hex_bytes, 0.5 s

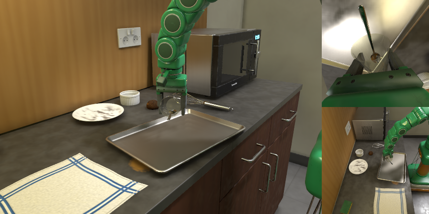R 31 308 837, 1 100 8, -98 -1 19, 67. Camera 374, -1 33 94, 100 2 0

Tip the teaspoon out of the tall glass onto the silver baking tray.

7DD7C783F7F83D47DA654
